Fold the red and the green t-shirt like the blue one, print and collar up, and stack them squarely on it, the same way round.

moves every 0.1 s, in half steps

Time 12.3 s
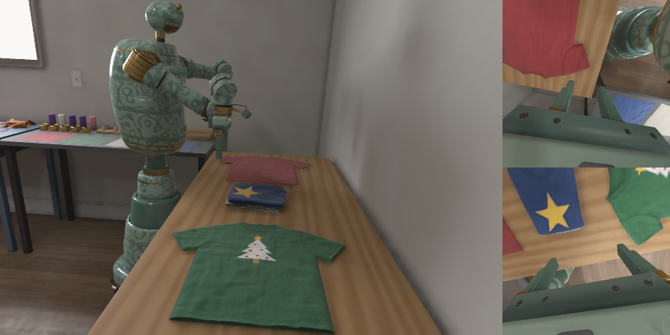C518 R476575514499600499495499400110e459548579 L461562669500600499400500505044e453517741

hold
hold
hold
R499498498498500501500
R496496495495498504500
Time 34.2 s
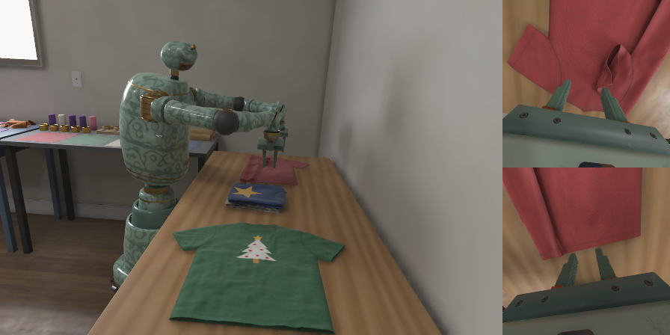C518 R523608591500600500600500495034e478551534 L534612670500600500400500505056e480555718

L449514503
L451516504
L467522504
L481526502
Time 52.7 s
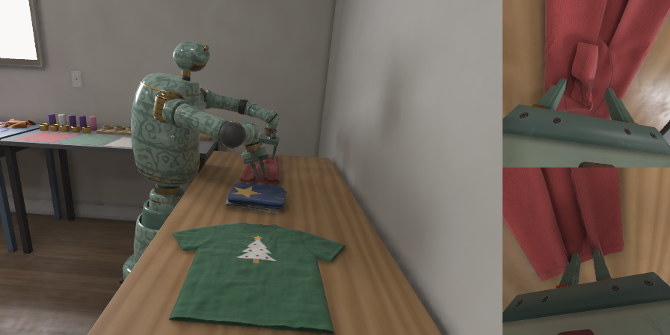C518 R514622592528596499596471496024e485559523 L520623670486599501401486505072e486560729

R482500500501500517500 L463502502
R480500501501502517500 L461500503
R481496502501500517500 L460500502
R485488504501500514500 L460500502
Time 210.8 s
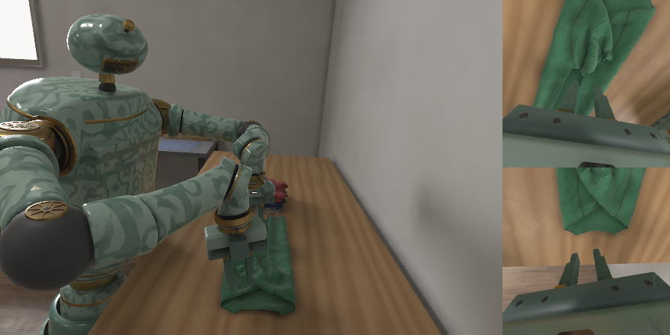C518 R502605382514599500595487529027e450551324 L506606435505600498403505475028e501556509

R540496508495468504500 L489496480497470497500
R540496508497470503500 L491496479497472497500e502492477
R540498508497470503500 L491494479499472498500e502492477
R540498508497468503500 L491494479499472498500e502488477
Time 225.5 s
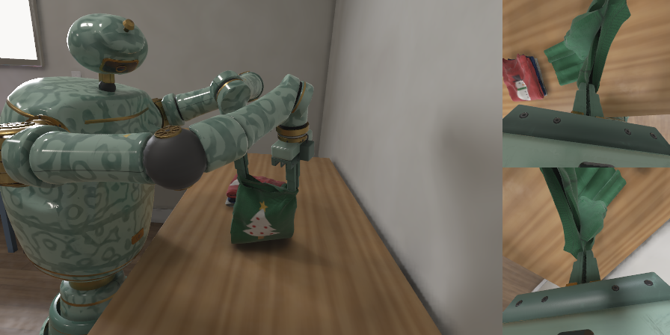C518 R528569425512597521550476583003e475536362 L499570442517597518450524417003e497517505

hold
hold
hold
hold
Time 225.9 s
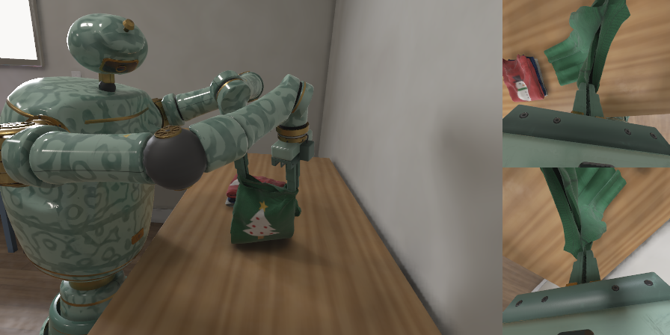C518 R528569425512597521550476583003e475536362 L499570442517597518450524417003e497517505

hold
hold
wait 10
R496478495502510499500 L504480505503510497500
R495458491505520496500 L508458509505518496500
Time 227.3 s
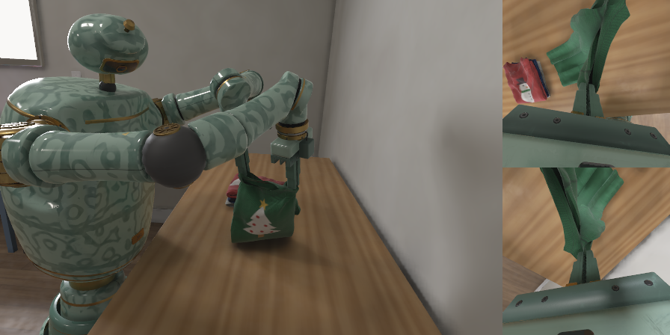C518 R528566424514597521554475581003e474535362 L500568443519597518446526420003e497516505

R493450488506524495500 L506450511506522495500
R490450488507524496500 L508452509506524495500e491480505
R493450488506524495500 L510452510506526495500
R493452488506524495500 L513450510508526494500
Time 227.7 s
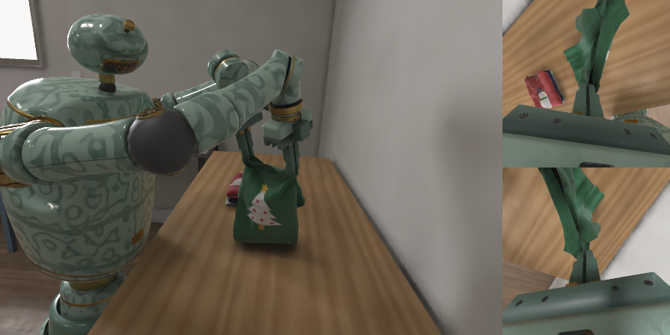C518 R527555422522595522566469568003e472528357 L502557445525595518433531432003e495511507

R490452488505526496500 L510450510508526494500e480462511
R490452488503526495500 L509452508505524493500e479462512
R488454489505526493500 L512454505505524493500e482470512
R488456489505524493500 L514458507505524493500e486478511
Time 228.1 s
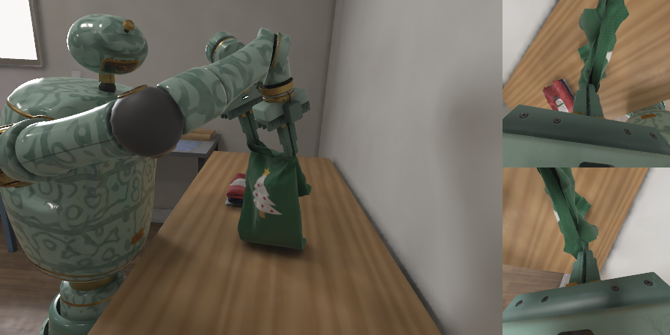C518 R524545419531593521577463553003e468521354 L505547447533593517423537447003e491504509

R490458488503524495500 L514458504504524492500e487482513
R490458490503524495500 L513458503504524492500e486480511
R490460490503524495500 L513460503505524493500
R487460487504524492500 L513462500504524492500e491488508
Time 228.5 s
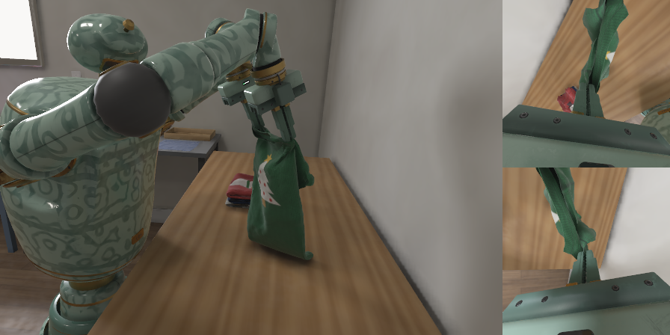C518 R522537416538591517583458537003e464514352 L508538447540591512417542463003e488500512

R487464485502524493500 L513464494504524492500e492490506
R488464482502524493500 L514464491504524492500e497496503
R489466480502524493500 L514464489502524493500e502502499
R488466479502524493500 L514466489501524492500
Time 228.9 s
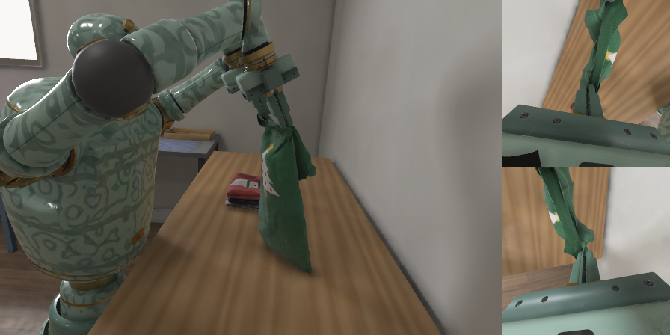C518 R520529412546588511586453521003e460508349 L512530445547588506414547479003e487499512

R486466480502522493500 L514468486501524492500
R488468482499522493500 L514468486501522492500
R489468483499522493500 L513468487501520492500
R487468487501520494500 L510470490501520492500e497496500
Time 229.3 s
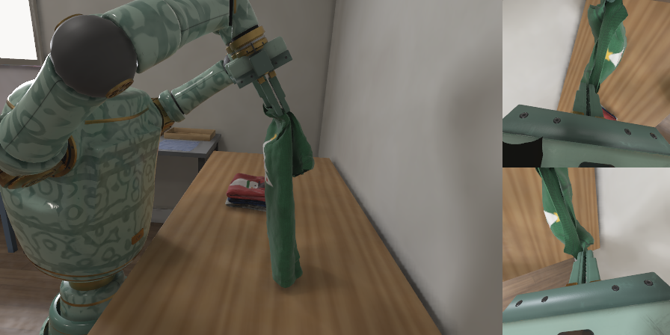C518 R517522408552585503585448506003e455502349 L515524442552585498415552494003e488501511

R488470492501518494500 L508470491501518494500
R489470493501516494500 L508470494501516494500
R492470496499514496500 L507470496501514494500
R492470499499512496500 L506472501501512494500
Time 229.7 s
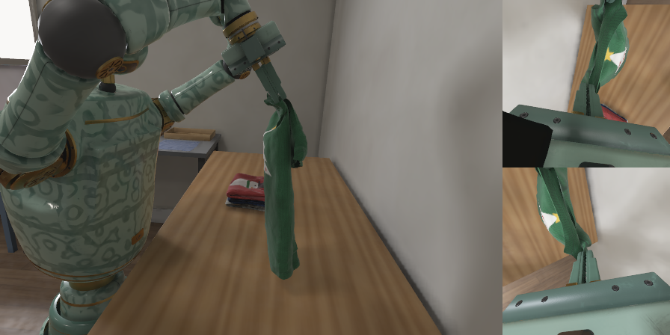C518 R515516407555584497583445497003e451496350 L517517441555583493417555504003e488501512

R491470502499512496500 L506472501499512496500
R491472502499512496500 L506470501499512496500
R493474501499510496500 L506472501499510496500
R493472501501510494500 L504474499499510493500
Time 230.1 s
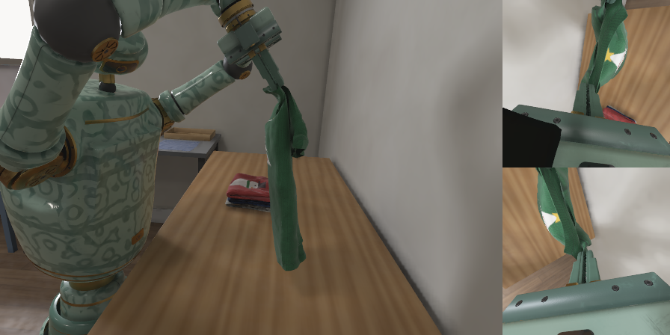C518 R514510407557582492581442490003e449492353 L518511441557582487419558510003e488501512

R493472501501510494500 L502474499501508494500
R494474502500508497500 L502474499499508496500
R496476501499506498500 L502472499499508496500
R496478501500506497500 L503476500500506497500
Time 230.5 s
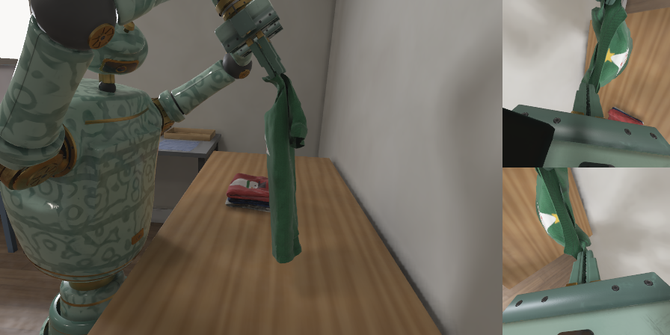C518 R513505408559580489579440486003e446488356 L519506441558580484422560515003e488500511

R497484500 L500486500
hold
hold
R498500501
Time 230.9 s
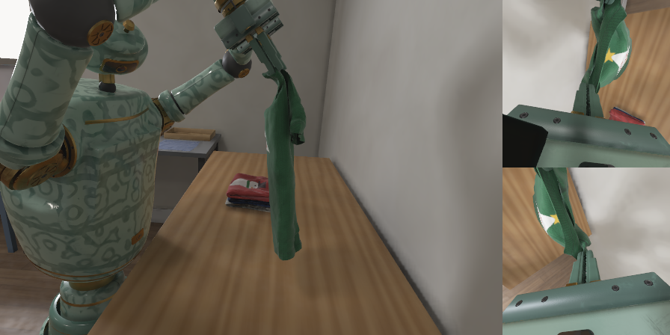C518 R513503408559580489578440485003e446487357 L519505441558580484422560516003e488500511

hold
L498498501
hold
L497498500
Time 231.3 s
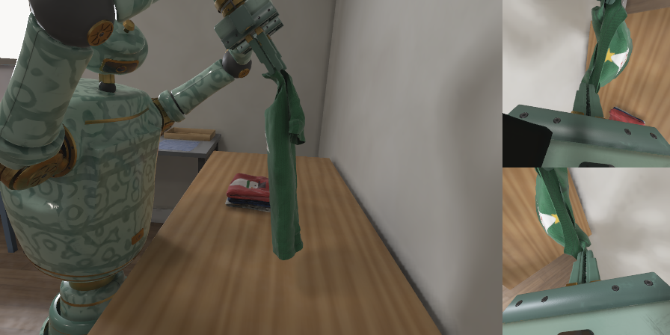C518 R513503408559580489578440485003e446487357 L519505441558580484422560515003e488500511

hold
hold
hold
L500498500
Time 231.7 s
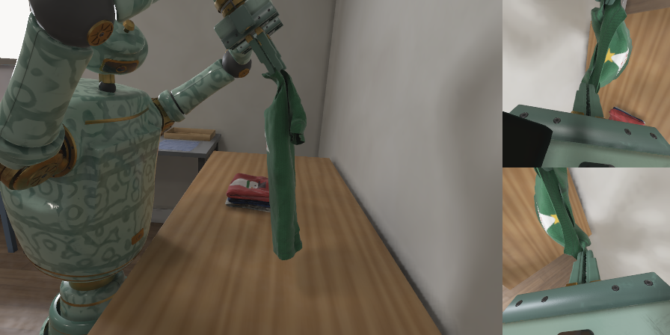C518 R513503408559580489578440485003e446487357 L519505441558580484422560515003e487500511

B500502500
B499508502
B499516503
B498524505
